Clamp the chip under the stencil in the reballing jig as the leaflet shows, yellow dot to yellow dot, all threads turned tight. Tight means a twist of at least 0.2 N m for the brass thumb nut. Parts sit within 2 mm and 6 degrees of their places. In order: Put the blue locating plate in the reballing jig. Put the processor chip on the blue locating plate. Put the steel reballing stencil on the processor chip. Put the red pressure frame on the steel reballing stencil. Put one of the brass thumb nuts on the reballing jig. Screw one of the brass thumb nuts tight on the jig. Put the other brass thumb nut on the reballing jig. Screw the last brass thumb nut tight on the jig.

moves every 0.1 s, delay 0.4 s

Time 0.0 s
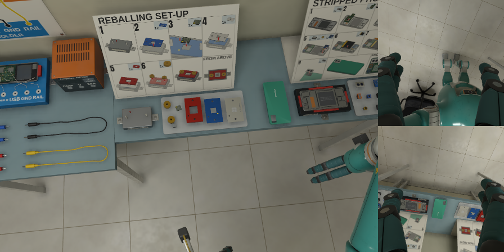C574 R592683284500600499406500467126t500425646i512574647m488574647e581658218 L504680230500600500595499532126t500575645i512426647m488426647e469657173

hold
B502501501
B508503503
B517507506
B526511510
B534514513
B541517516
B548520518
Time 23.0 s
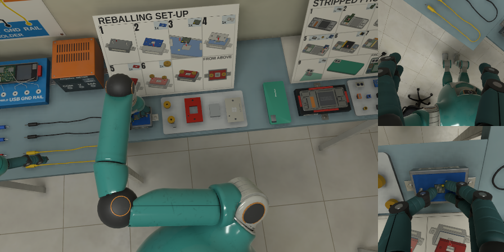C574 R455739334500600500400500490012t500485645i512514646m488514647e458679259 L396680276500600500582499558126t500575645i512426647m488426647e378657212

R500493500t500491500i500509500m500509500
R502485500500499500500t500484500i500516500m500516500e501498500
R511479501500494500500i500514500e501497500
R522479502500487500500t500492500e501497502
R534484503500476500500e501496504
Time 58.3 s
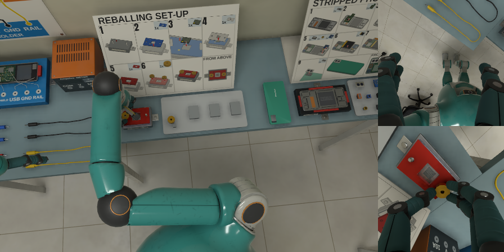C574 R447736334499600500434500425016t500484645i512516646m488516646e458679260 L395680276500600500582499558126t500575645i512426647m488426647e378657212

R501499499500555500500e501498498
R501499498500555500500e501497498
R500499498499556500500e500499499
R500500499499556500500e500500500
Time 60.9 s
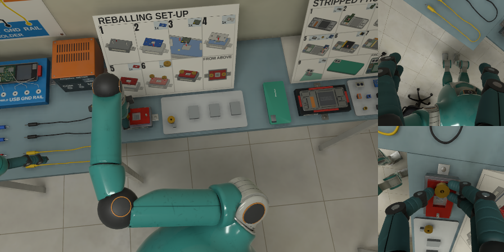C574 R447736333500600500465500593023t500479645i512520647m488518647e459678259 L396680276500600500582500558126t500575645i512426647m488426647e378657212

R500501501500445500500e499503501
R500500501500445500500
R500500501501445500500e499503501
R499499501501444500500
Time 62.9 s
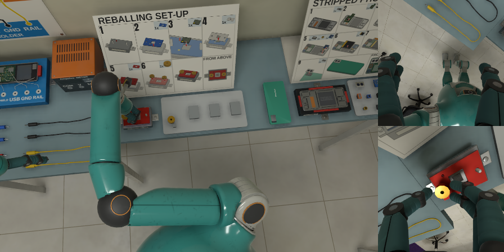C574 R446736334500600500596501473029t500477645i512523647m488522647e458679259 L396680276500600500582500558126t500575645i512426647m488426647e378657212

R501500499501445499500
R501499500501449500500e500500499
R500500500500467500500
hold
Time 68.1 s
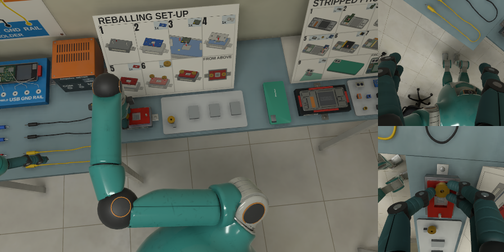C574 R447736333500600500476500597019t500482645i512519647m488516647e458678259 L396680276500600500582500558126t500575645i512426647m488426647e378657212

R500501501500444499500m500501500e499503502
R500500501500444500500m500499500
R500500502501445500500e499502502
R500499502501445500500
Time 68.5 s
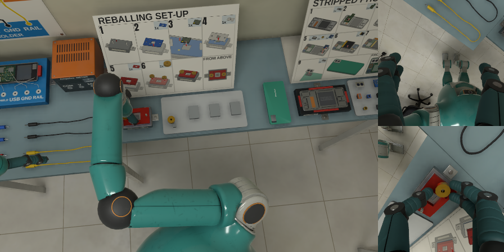C574 R448736333499600500419499558028t500477645i512523647m488522647e459677259 L396680276500600500582500558126t500575645i512426647m488426647e378657212

R499501501501445499500e499502502
R499500501501444500500e499503500
R499500500500445500500
R499500500500445500500e500500501
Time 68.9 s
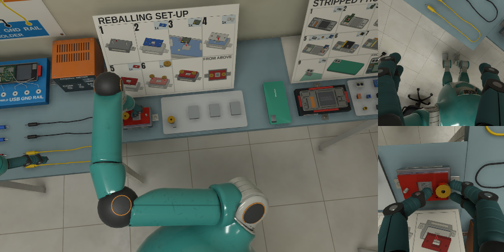C574 R448736334499600500402499480030t500476645i512523647m488523647e459678259 L396680276500600500582499558126t500575645i512426647m488426647e378657212

R499500500501444500500
R499500500501444500500e499503500
R499500500501445499500
R498500500501445499500
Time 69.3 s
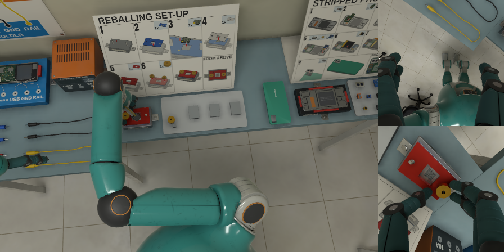C574 R447736334500600500447500415030t500476645i512523647m488523647e458678260 L396680276500600500582500558126t500575645i512426647m488426647e378657212

R498500499500445500500e500500500
R499500499500444500500
R500500499501445500500
R500500499501446500500e500500498
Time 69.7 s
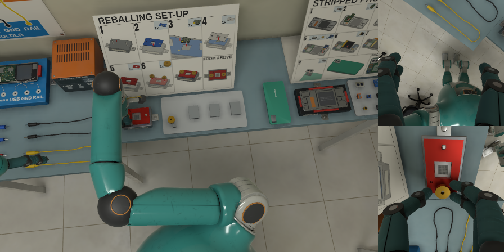C574 R447736334500600500527500404030t500476645i512523647m488523647e458679260 L396680276500600500582499558126t500575645i512426647m488426647e378657212

R500500499501444500500
R500500499500444500500e500500499
R500500499500445500500
R500500499501445500500
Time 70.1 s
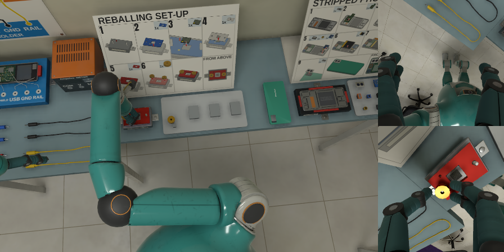C574 R446736334500600500588500453030t500476645i512523647m488523647e458678260 L396680276500600500582499558126t500575645i512426647m488426647e378657212

R501500499501445500500e501498498
R501500499501445499500
R501500499500449499500e499503499
R500499499500467500500
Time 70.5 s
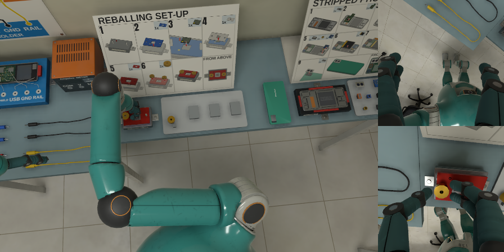C574 R446736333500600500594501533030t500476645i512523647m488523647e458678259 L396680276500600500582500558126t500575645i512426647m488426647e378657212

R500501500500487500500
hold
hold
hold
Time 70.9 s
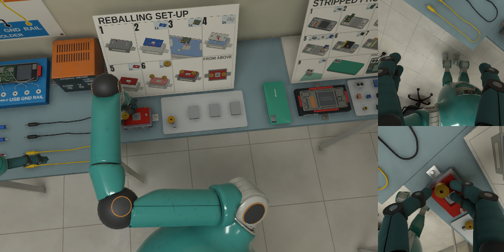C574 R447736333500600500543500590030t500476645i512523647m488523647e459678259 L396680276500600500582499558126t500575645i512426647m488426647e378657212

hold
R500499500500501500500t500505500i500494499m500495500
R500499500500502500500
R500500500500503500500t500505500i500494500m500495500
R500500500500506500500t500505500i500495500m500495500
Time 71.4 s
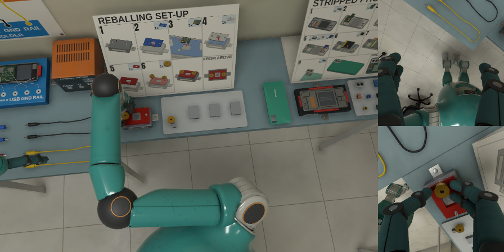C574 R447736333500600500532500595030t500476645i512523647m488523647e458678259 L396680276500600500582500558126t500575645i512426647m488426647e378657212

R500500500500524500500t500502500i500499500m500495500e500500500
R499501500500544500500t500499500i500501500m500495500
R499501501499553501500t500505498i500495498m500497499e500500501
R499500501499554501500t500515494i500488496m500491496
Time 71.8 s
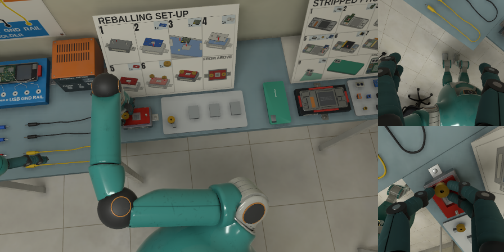C574 R447736333500600500536500593020t500481645i512517647m488518647e458678259 L396680276500600500582499558126t500575645i512426647m488426647e378657212

R499499501499555500500t500523490i500482493m500485493e500500501
R499500501500556500500t500519492i500485495m500487495e500500501
R500499502500555500500t500520491i500483494m500486494
R501499502500555500500t500522489i500482492m500484493e500500501
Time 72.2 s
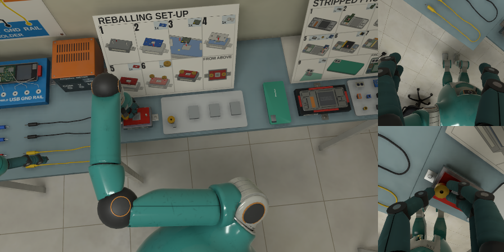C574 R447736333499600500584501554018t500482646i512517647m488515647e458679259 L396680276500600500582499558126t500575645i512426647m488426647e378657212

R501500502500555500500t500523488i500481491m500483492
R501499502500555501500i500481492e500500501
R501499502500555501500e500499502
R502499502499556500500t500523489e501497501
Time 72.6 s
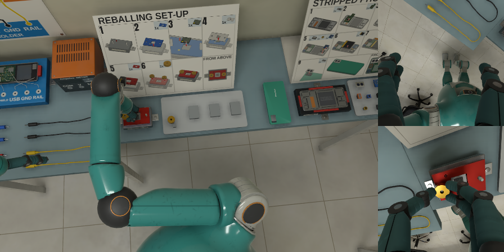C574 R446736333500600500597500476015t500484645i512515647m488515646e458680259 L396680276500600500582499558126t500575645i512426647m488426647e378657212

R502499501499555500500
R502499501500556500500e500500500
R502499501500556500500e501498499
R503499501500556500500e501498500
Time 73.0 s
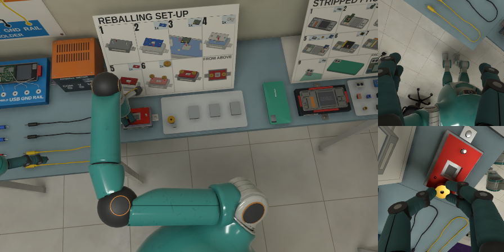C574 R447736334500600500549500413014t500484645i512515646m488515646e458680259 L396680276500600500582499558126t500575645i512426647m488426647e378657212

R503499501500555500500e500500500
R502499500500555500500e501497498
R502499500500555500500e501497499
R502499500499555501500e501498499
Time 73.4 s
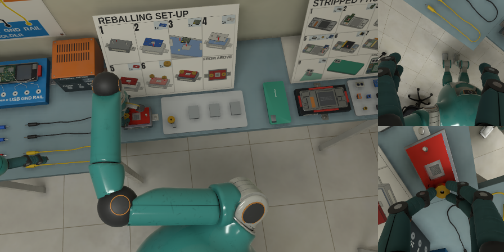C574 R447736334500600500469500405014t500484645i512515646m488515646e458680260 L396680276500600500582499558126t500575645i512426647m488426647e378657212

R502499499499556501500e500500499
R502499499500556500500e501497498
R501499499500556499500e501497498
R501499499499556500500e501498499
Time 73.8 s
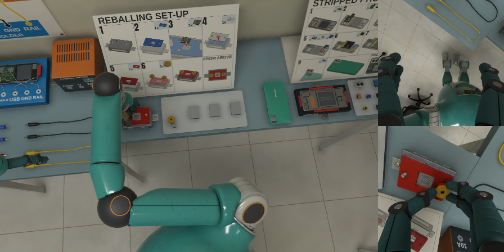C574 R447736334500600500410500457014t500485645i512516647m488515646e458679259 L396680276500600500582499558126t500575645i512426647m488426647e378657212

R501499499499555500500e501498499
R500499499500555500500e500500499
R500499499500556500500e500500499
R500499500500552500500e500500500
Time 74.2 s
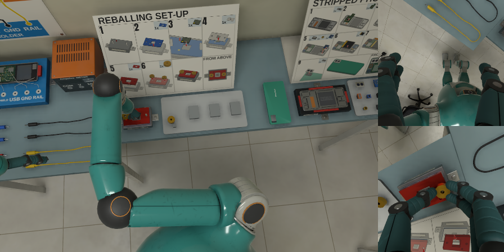C574 R447736333500600500407500537014t500485645i512516647m488515646e458678259 L396680276500600500582499558126t500575645i512426647m488426647e378657212

R500499500499532500500
R501499500500512500500
hold
Rt500520491i500482492m500484493
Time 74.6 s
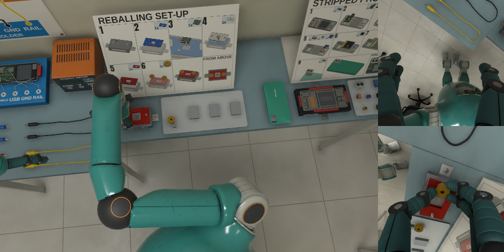C574 R447736333500600500463500593014t500484645i512516647m488515646e458678258 L396680276500600500582499558126t500575645i512426647m488426647e378657212

Rt500516493i500485494m500487495
R501499500500499500500t500506498i500495498m500495498
R501499500500498500500t500499500i500501500m500501500
R501499500500497500500t500498500i500502500m500502500
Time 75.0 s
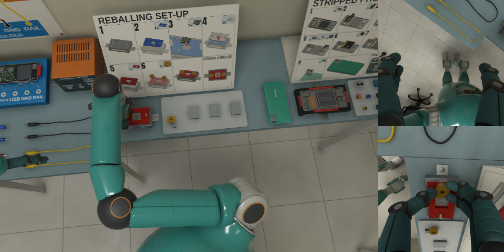C574 R447736333500600500481500598014t500484645i512516647m488515646e458679258 L396680276500600500582499558126t500575645i512426647m488426647e378657212

R501500500500494500500t500497500i500503500m500503500
R501500500500476500500t500497500i500503500m500504500
R501500500500456500500t500495500i500505500m500505500
R501500501500446500500i500504499
R501500501501445499500i500502499e500500500
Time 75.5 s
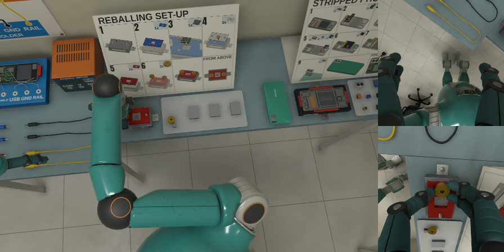C574 R447736333500600500478500598019t500482645i512518647m488517646e458679258 L396680276500600500582499558126t500575645i512426647m488426647e378657212

R500500501501445499500e499503499
R500501501500445500500
R500501501500445500500e499502503
R500500501501445500500
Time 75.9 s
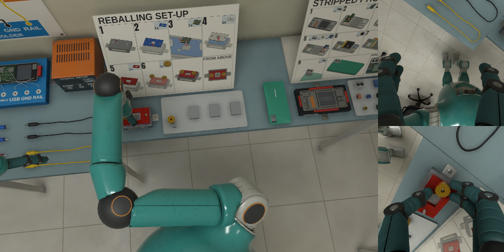C574 R448736333499600500424500565029t500477645i512523647m488522646e459677259 L396680276500600500582500558126t500575645i512426647m488426647e378657212

R500500501501444500500e499503500
R500499501501445500500
R499500501501446499500e499503501
R499500501501444499500
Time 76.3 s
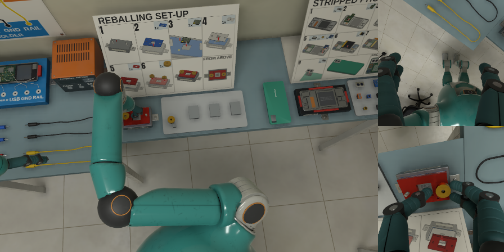C574 R448736333500600500400500490029t500476645i512523646m488522646e459678259 L396680276500600500582500558126t500575645i512426647m488426647e378657212

R499500500500444500500e499502501
R498499500500444500500
R498500500501445500500
R499501500501445500500e500501499
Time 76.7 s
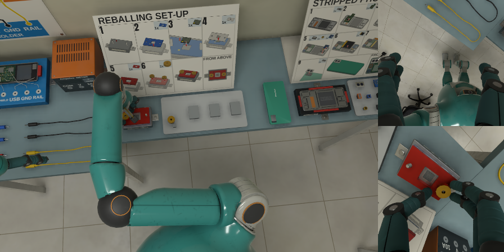C574 R448736334500600500439500421029t500476645i512523646m488522646e458679259 L396680276500600500582500558126t500575645i512426647m488426647e378657212

R499500500501445500500
R499500499500445499500e499503500
R499499499500444499500
R499501499501445500500
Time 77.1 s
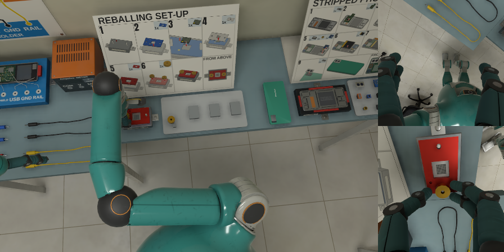C574 R447736334499600500517500401029t500476645i512523646m488522646e458679260 L396680276500600500582500558126t500575645i512426647m488426647e378657212

R500500499501445500500
R500500499500446500500
R500500499500444500500e500501499
R500500499501444500500
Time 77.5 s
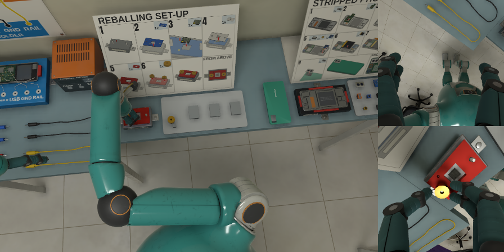C574 R446736334500600500584500445029t500476645i512523646m488522646e458679260 L396680276500600500582499558126t500575645i512426647m488426647e378657212

R501500499501445500500
R501499499501445500500e500499499
R501500499500444500500
R501501499500448499500e500501499
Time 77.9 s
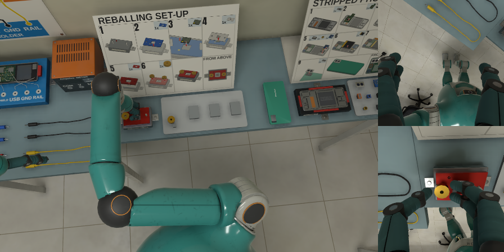C574 R446736333500600500597500523029t500476645i512523646m488522646e459678259 L396680276500600500582500558126t500575645i512426647m488426647e378657212

R500500500501468500500
R500500500500488500500
hold
hold
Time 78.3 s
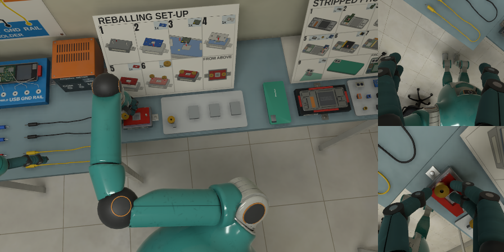C574 R447736333500600500550501586029t500476645i512523646m488522646e459678259 L396680276500600500582499558126t500575645i512426647m488426647e378657212

hold
hold
hold
R500501500
hold
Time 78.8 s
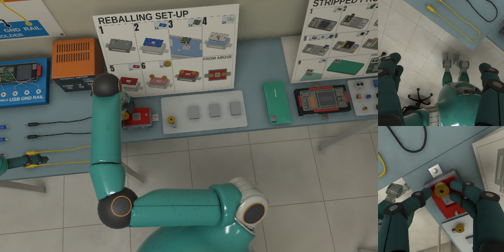C574 R447736333500600500533500594029t500476645i512523646m488522646e459678259 L396680276500600500582499558126t500575645i512426647m488426647e378657212

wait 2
R500500500500501500500t500505500i500496500m500495500
R500500500500502500500
R500500500500502500500t500505500i500496500
R500500500500506500500t500505500i500496500m500495500
R499500500500524500500t500501500i500496500m500495500
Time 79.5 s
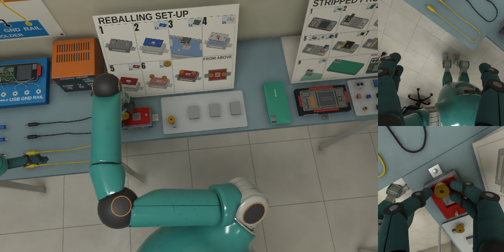C574 R447736333500600500533500594029t500476645i512523646m488522646e459678259 L396680276500600500582500558126t500575645i512426647m488426647e378657212

R499500501500544500500t500499500i500496500m500495500e499502500
R499500501500554500500t500506498i500498499m500497499e500499501
R499500501499555501500t500516494i500492497m500491496
R499500501499556501500t500524489i500486495m500484493e500500502
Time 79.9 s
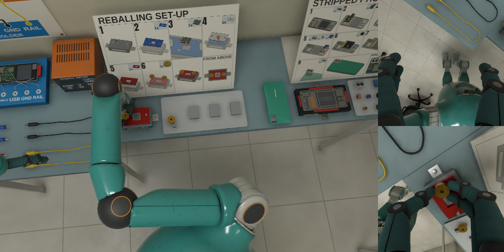C574 R447736333500600500542500591019t500482646i512518646m488517647e459678259 L396680276500600500582500558126t500575645i512426647m488426647e378657212

R500500501500556500500t500524488i500485494m500482492
R500500502500555500500t500524488i500484493m500481492e500500500
R501500502499556500500
R501499502499555500500i500484494e500500502
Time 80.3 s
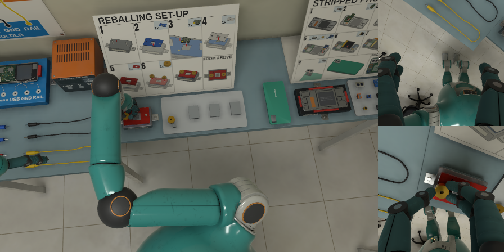C574 R446736333499600500594501535016t500483645i512516646m488515646e458679259 L396680276500600500582500558126t500575645i512426647m488426647e378657212

R501499502500556500500e500500501
R502499502500556500500e500500501
R502500501500556500500e500500501
R502500501500556500500e500500500
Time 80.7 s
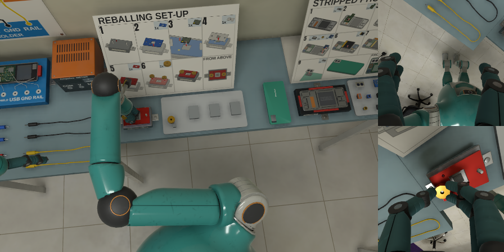C574 R446737334500600500590500455014t500484645i512515645m488515646e458680260 L396680276500600500582499558126t500575645i512426647m488426647e378657212

R502499501500555501500e500499500
R502499501500556501500e500499500
R502500500499556500500e500500501
R502500500499556500500e501498500
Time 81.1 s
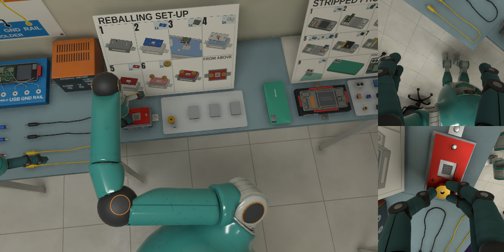C574 R447737334500600500528500404014t500485645i512515646m488515646e458680260 L396680276500600500582499558126t500575645i512426647m488426647e378657212

R502500500500556500500e501498498
R502499500500555500500e500500499
R501499499499556500500e500500499
R501500499499556500500e501497499
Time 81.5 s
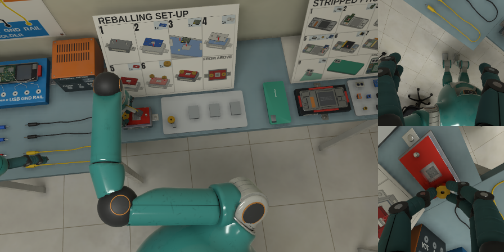C574 R447737334500600500448499414014t500485645i512516646m488515647e458680260 L396680276500600500582499558126t500575645i512426647m488426647e378657212

R501500499500556500500e501497499
R501500499500556500500e500500499
R500500500500557500500e500500499
R500500500499557500500t500522489i500483493m500479491e500500500
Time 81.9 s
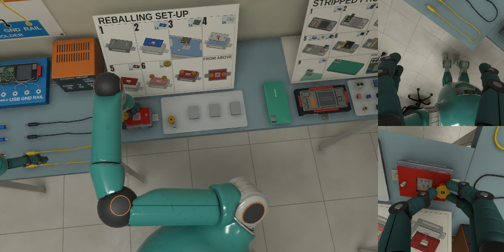C574 R447737333500600500402500479014t500485645i512516646m488516647e458679259 L396680276500600500582499558126t500575645i512426647m488426647e378657212

R500499500499553500500e500500501
R500500501500534500500
R501500501
hold
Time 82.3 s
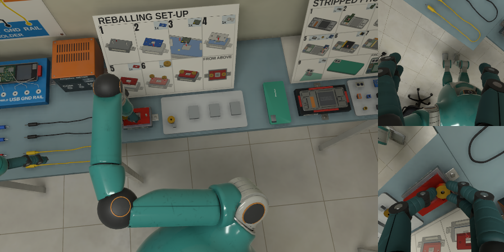C574 R447737333500600500418500558014t500485645i512516646m488516647e458679259 L396680276500600500582499558126t500575645i512426647m488426647e378657212

hold
Rt500518492i500489495m500483493
Rt500506498i500496499m500494498
R502499501t500499500i500501500m500501500
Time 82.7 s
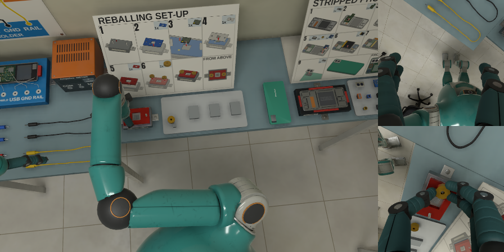C574 R447737332500600500446500584015t500484645i512515646m488517647e458679258 L395680276500600500582499558126t500575645i512426647m488426647e378657212

Rt500498500i500502500m500502500
Rt500497500i500503500m500503500
Rt500497500i500503500m500503500
Rt500494500i500506500m500505500
Ri500506500
Ri500504500
